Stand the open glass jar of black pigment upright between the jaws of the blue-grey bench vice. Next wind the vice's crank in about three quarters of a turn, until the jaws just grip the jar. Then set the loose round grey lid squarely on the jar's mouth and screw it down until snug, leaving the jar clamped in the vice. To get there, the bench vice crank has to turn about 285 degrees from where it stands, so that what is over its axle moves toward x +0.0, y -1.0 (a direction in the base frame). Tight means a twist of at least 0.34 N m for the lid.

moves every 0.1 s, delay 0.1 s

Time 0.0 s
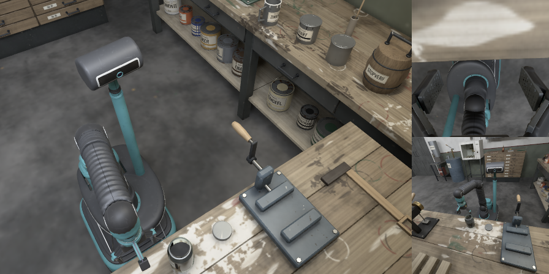C552 R446745334500600500417500444096e403714416

hold
R500497500
R500490500e500491500
R500482500e500482500
R500477500e500478500
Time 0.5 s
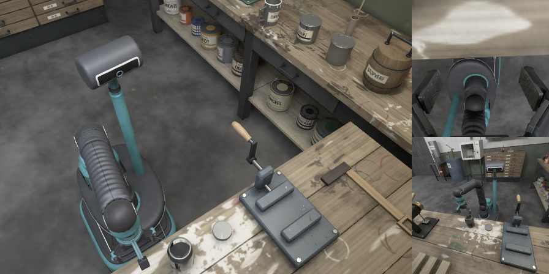C552 R446742334500600500417500444096e403713416

R500475500e501479499
R500477500e500479499
R500482500e500479501
R500489500e499482502
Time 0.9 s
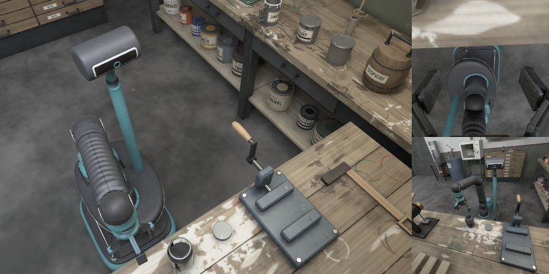C552 R446732334500600500417500444096e403704416

hold
hold
hold
hold
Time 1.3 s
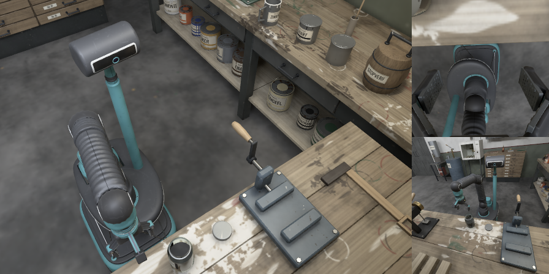C552 R446730334500600500417500444096e403699416

hold
R501499500499499499500
R503498500497498498500
R506496500494496496500
R509495500492494494500
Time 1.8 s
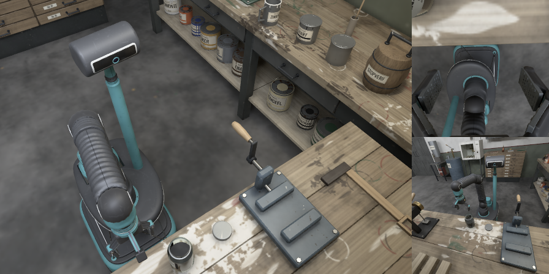C552 R447730334501600498418500443096e403699417

R512493501490493492500
R514492501488492490500
R514491501488491489500
R515491501488491488500
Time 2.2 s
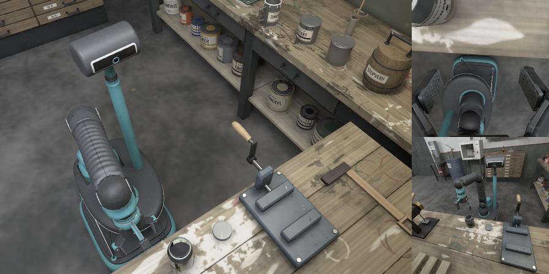C552 R452727334513598485424500435096e399698424

R515491501488491488500
R515491501488491487500
R515491501489490487500
R514491501490490487500
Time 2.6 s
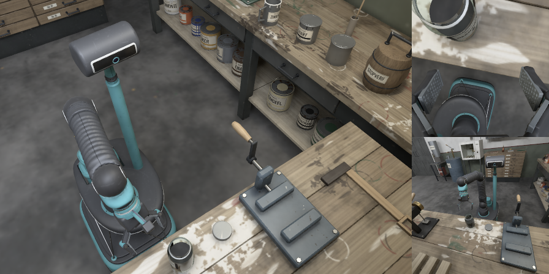C552 R458723334533590471434500425096e394698432

R513492501491492488500
R512493501492493489500
R510494501494494491500
R507496501496496493500
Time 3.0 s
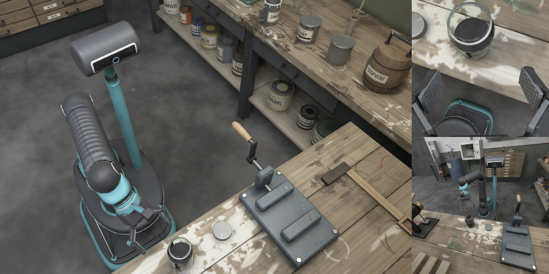C552 R464720335551578465444500417096e392699438

R505497501497497495500
R503498501498498496500
R501499500499499498500
hold
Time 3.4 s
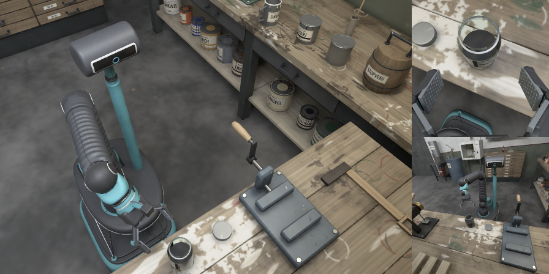C552 R467719335559572464448500414096e391699440

R500500500
hold
R501500500
R503502498
R506505496
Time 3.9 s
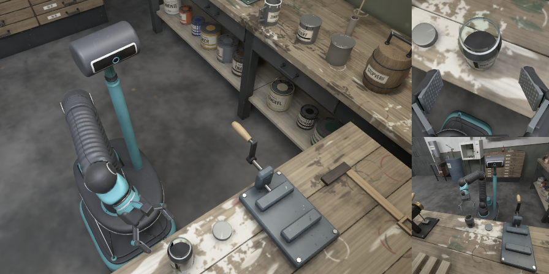C552 R467719335560572464448500414096e391699440

R512510493
R518515490
R521518487
R521517487
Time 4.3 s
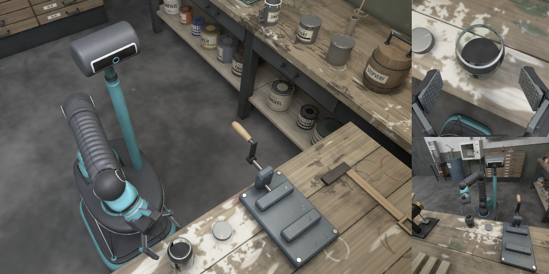C552 R473724332559572464448500414096e392698437

R519515489
R515511491
R511507494
R507505496
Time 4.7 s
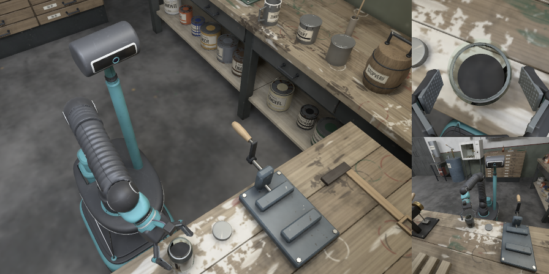C552 R480730327559572464449500414096e396698430

R503502498
hold
hold
hold
R500500500500500500464
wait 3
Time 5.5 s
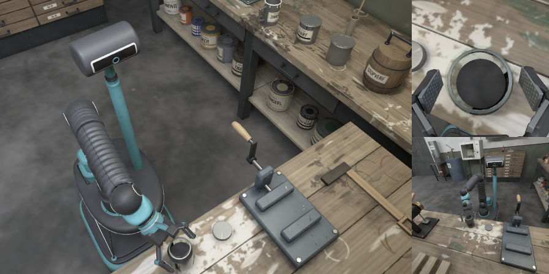C552 R482730326559572464448500414096e396698429

hold
hold
hold
hold
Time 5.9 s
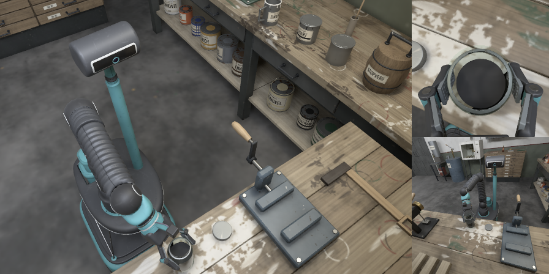C552 R482730326559572464448500414069e396698429

R500497500
R501493501500499500500
R503484502
R507475503500498500500
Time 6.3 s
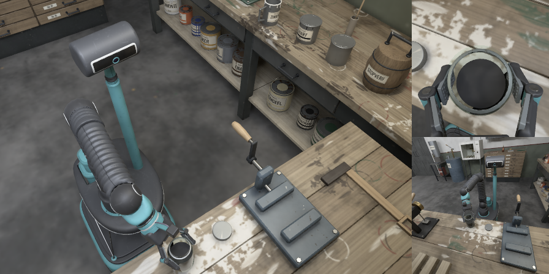C552 R482730326560572465449500414069e397698429

R514468506500497500500
R523465510500496500500
R532469515500495499500
R540478518500494499500
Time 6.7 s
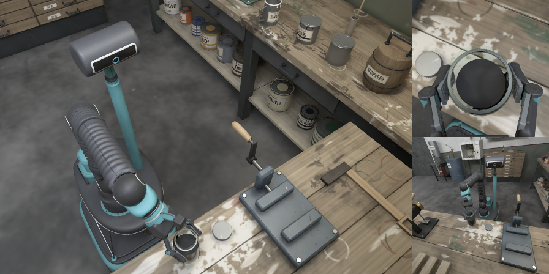C552 R488717329561573467452500412069e399698425

R544487520500493499500
R546493520500493499500
R547496521500493499500
R548497521500493499500
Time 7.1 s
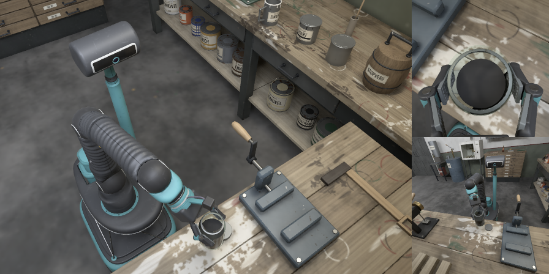C552 R506711337564572473461500408069e406699419

R547497521500493500500
R547498521500494500500
R547498521500494499500
R547498521500493499500
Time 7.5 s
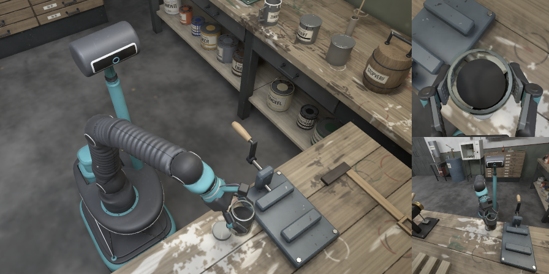C552 R527710346565573479470500405069e417701413

R547499521500493499500
R546501520500494499500
R542503519500494499500
R537505516500495499500
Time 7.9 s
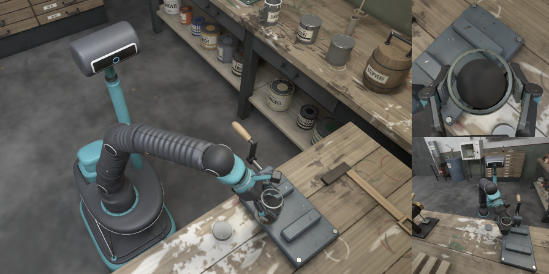C552 R547710355568572485479500402069e432707408

R530506513500496499500
R523506510500497500500
R517504508500498500500
R511503505
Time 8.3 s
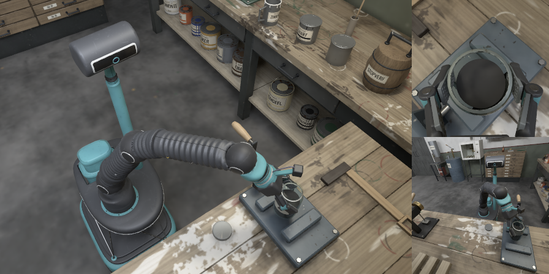C552 R561713361568572490485500401069e443712406

R505501503500499499500
hold
hold
hold
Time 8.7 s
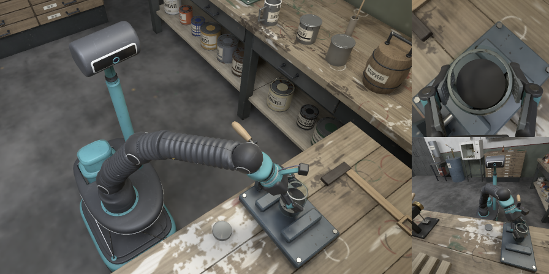C552 R565714362569572491486500401069e445713406

R499501500
R499503500
R499507500
R498509500
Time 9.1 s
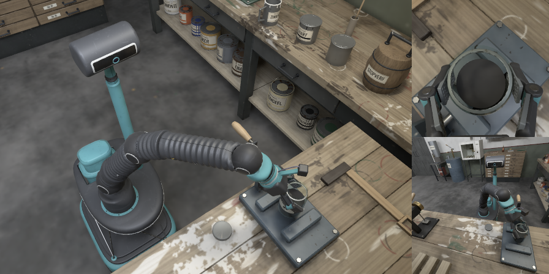C552 R565716362569572491486500401069e445713406

R498509500
R499508500
R500508500
R499507501
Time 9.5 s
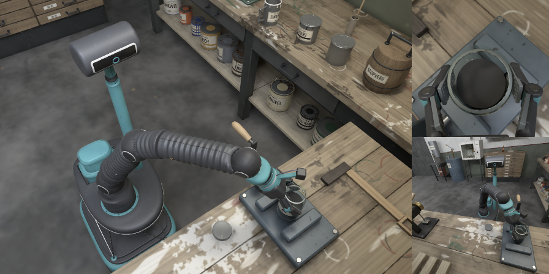C552 R564720362569572490486500401069e443712407

R499505501
R499503500
R499502500
hold
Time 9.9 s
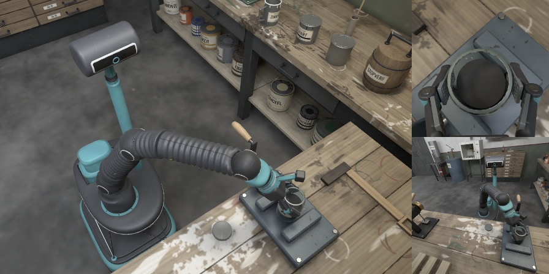C552 R564723362569572491486500401069e441711407

hold
hold
R500501500500500500527
hold
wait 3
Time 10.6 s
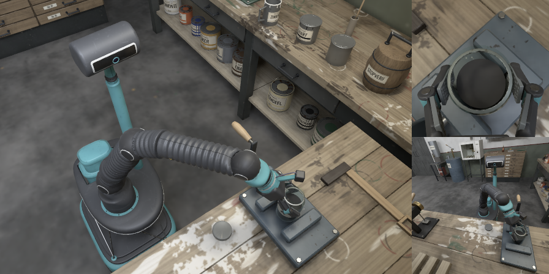C552 R564723362569572490486500401074e441711408

hold
hold
hold
R498497500
R496493500
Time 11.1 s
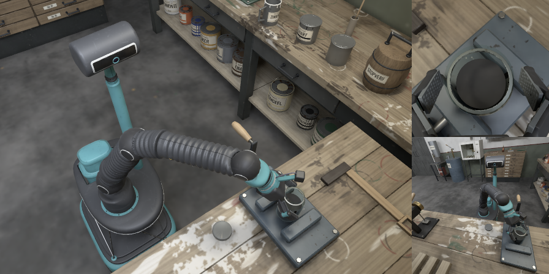C552 R564723362569572490486500401096e441711408

R493485501
R488478502
R482471506500502501500
R477465512500504501500
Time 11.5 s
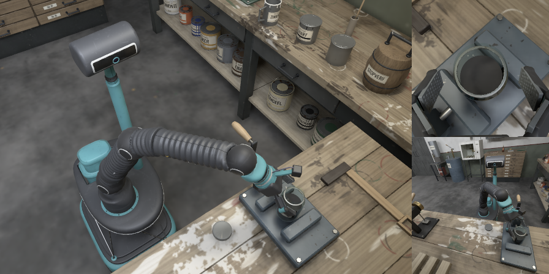C552 R560716363569572490486500401096e440710408

R475465521500507501500
R473470530501511502500
R474477537501515502500
R475482541501517502500
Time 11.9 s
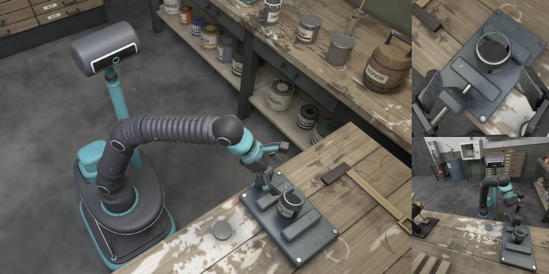C552 R549702373566573482473500404096e433706414

R476486543501518503500
R477488543501518503500
R478490541501518502500
R479494538501518502500
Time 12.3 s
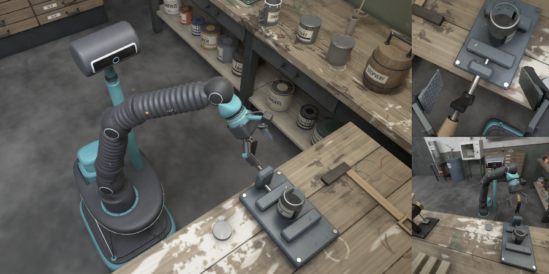C552 R539696392557575466449500414096e425702424

R481498535501518502500
R484501531501517501500
R486505527501516501500
R488508523500515501500
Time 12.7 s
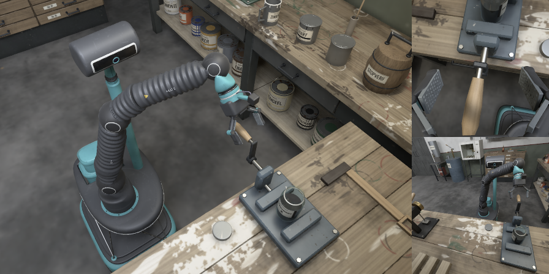C552 R532695406545576454428501431096e423702430

R490512519500512501500
R492515515500508500500
R494514510500505500500
R496511506
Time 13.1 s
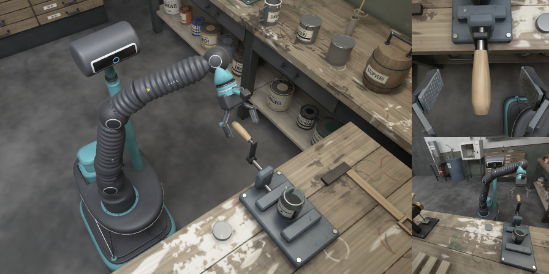C552 R528701414537576447418500443096e422701433

R498508503
hold
hold
hold
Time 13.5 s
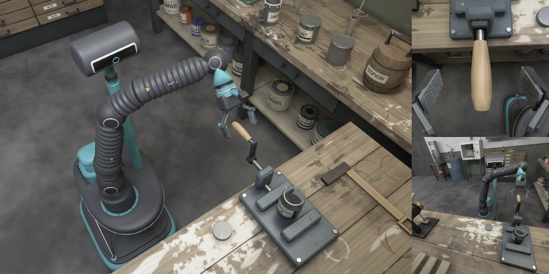C552 R527703415536576447417500444096e420701433

R500500500501500500460
R500500500501500500460
R500499500500500500460
hold
R500500500500500500460
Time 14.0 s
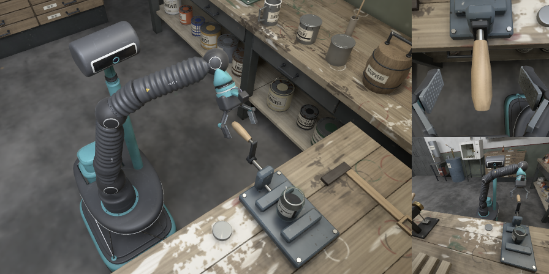C552 R527703415536577447417500444091e420701433

R500500500500500500460
R500500500500500500460
hold
R501500500500500500500
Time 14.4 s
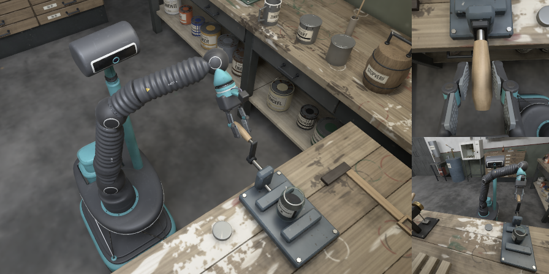C552 R527703415536577447417500444026e420701433

R501500500
R499500499
R496500497
R491500494
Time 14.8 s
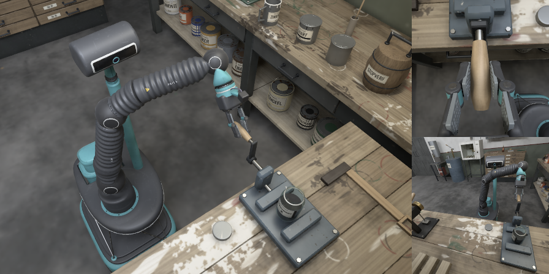C552 R527703415536577447417500444024e420701433

R484501489
R478505485
R474511482
R474517482
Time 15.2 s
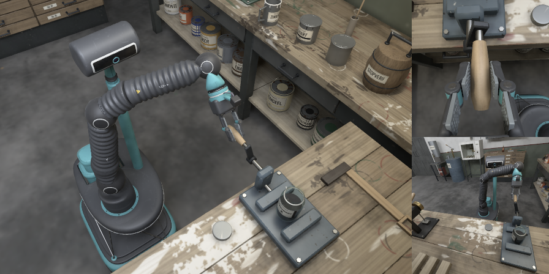C552 R521705411538576448417502444025e412699431

R477523484
R479528486
R485532490
R491534493
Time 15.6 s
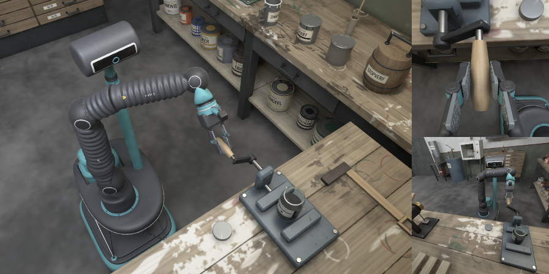C552 R512714405537576447417502444025e399698429

R495538496
R500539500
R505537503
R509536506
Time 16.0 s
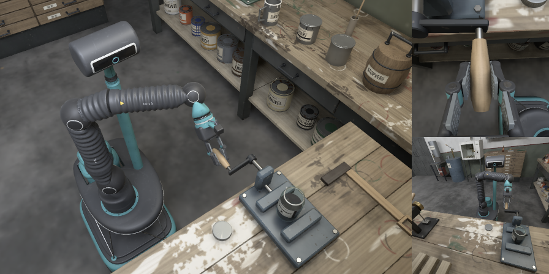C552 R510728404537576447417502444025e393698429

R514534509
R518531512
R521529515
R524523516
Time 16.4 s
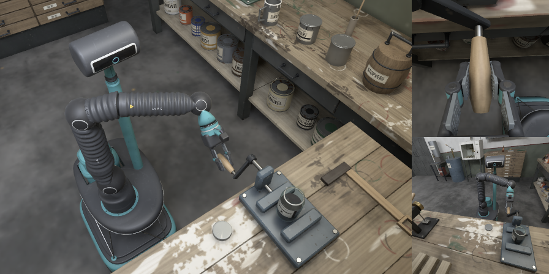C552 R516741408537576447417502444025e397698429

R527518518
R529511519
R530503520
R529495519
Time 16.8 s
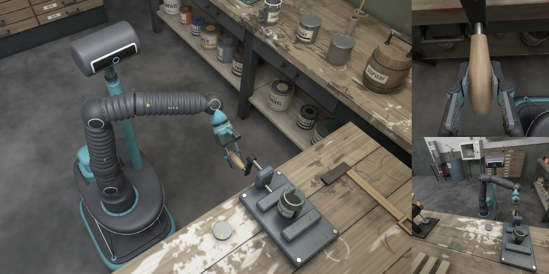C552 R527747415537576447417501444024e408699431

R529488519
R526481517
R523475515
R519471513
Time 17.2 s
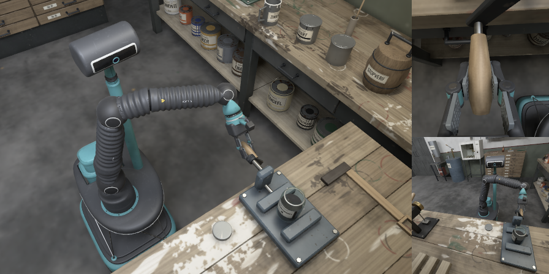C552 R538743423537577448417501444025e420701434

R515467510
R510464506
R505462503
R501462500
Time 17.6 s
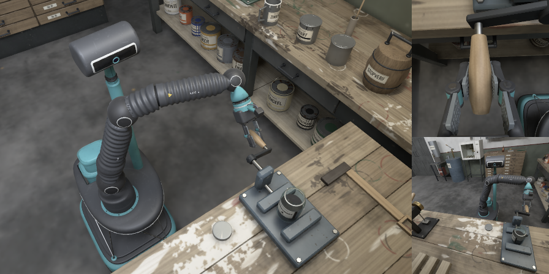C552 R543729426537577448417502444025e428703436

R497465498
R494465496
R493470495
R492475494
